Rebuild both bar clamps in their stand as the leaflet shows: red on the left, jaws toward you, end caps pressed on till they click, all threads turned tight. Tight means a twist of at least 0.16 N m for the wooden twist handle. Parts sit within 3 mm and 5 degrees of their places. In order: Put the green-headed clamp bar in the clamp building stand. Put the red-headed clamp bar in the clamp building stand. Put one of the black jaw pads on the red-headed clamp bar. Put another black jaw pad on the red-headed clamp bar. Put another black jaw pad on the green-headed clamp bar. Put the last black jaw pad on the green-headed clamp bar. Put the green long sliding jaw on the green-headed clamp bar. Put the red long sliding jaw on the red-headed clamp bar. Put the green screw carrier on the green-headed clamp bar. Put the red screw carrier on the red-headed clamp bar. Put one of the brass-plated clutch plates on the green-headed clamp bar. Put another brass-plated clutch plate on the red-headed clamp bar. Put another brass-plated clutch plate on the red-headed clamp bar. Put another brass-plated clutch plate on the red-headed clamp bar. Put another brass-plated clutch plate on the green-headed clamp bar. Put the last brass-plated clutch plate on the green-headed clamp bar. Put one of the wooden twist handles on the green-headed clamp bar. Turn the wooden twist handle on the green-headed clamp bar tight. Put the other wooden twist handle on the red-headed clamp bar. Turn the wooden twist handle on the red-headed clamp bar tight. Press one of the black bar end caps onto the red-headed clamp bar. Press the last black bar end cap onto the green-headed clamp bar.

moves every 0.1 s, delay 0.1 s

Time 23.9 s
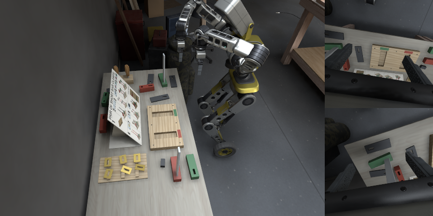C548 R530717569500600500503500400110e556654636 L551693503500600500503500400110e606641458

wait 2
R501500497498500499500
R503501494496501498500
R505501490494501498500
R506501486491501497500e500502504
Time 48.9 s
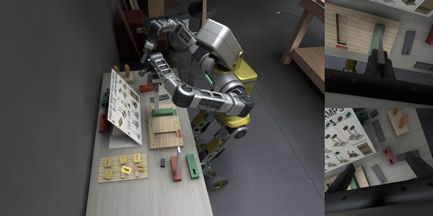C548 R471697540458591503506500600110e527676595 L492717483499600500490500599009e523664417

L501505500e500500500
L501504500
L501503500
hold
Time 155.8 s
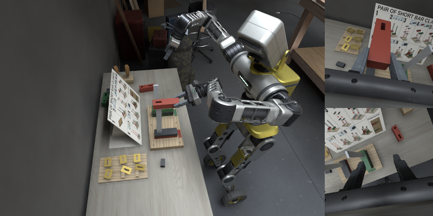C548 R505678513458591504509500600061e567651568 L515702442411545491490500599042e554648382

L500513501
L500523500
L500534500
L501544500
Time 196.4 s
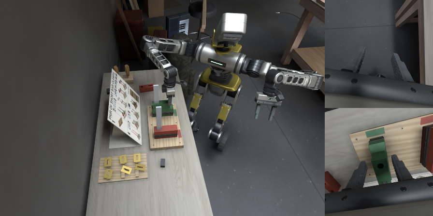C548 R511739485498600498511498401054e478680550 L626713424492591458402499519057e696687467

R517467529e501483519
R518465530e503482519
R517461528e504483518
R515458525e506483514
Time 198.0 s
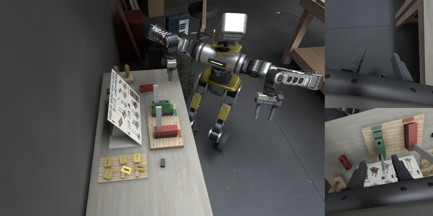C548 R511693485498600498511499401054e488662550 L626713424492591458402499519057e696687467

B499500504
B497500517
R500500500 B494500534
R501500499 L502500500 B490500549
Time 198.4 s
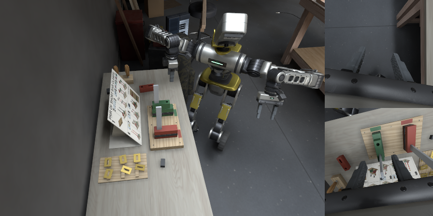C548 R513693483498600498514498401054e488662548 L631713426493591458401500515057e698687469

B488499560
B487499565
R501500500500499500500 L500500501 B487499565
B488499560
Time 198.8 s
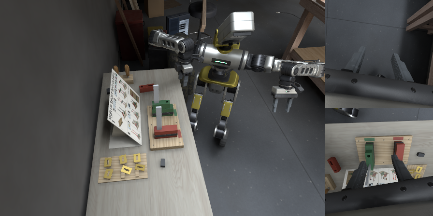C548 R530693473498600498532499405054e493662533 L656713438501591458400499497057e713688491

B490500550
R499500500 B493500534
L499500499 B497500517
R498501500 B502500509
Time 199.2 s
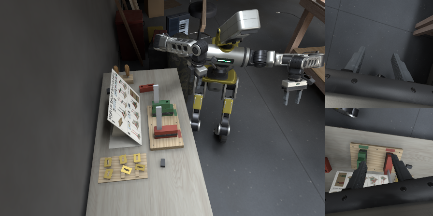C548 R544693468499600498545499411054e499662521 L673713450506590458401499484057e723688513

R498501500500501500500 L498500499 B510500515
L500501499 B520500530
R501500498500500500500 L501501499 B529501545
B536502556
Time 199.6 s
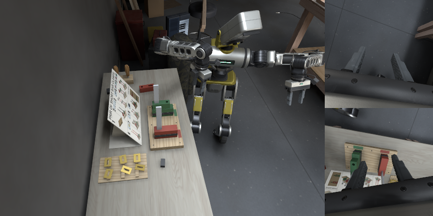C548 R548693459499600497550498413054e501662512 L679713449509590458403499478057e725687516

L501500500 B540503565
B543503571
R501500500 B545503573
B545503571
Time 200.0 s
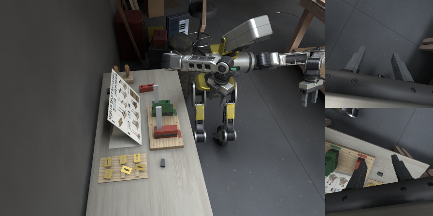C548 R569693432499600497566498425054e511662476 L699713449517591461409499459057e730688523

B542503567
B537502560
B530501550
B522501537
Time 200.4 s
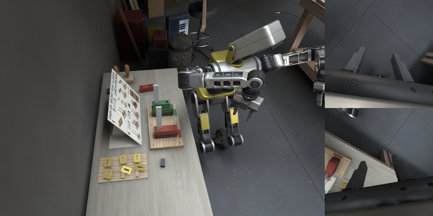C548 R594694410500600497580499440054e529662441 L717713452524591465419499442057e734688531

R499500501 B514501523
L500500500
R498500500 L499500499 B501500497
B501499489
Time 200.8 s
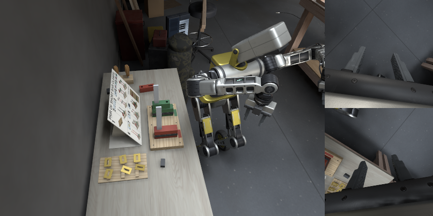C548 R602694405500600497583499444054e538662429 L723713453526591467422499437057e735688535

R499500500 B503499482
B505500476
B506500470
B507500464
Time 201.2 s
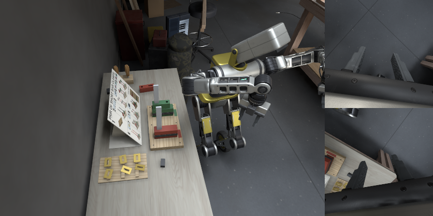C548 R595694404500600497579498439054e533662432 L719713445524591465418499442057e736687527

R499500500 L499500499 B508500457
B509500451
B510499446
B511499441
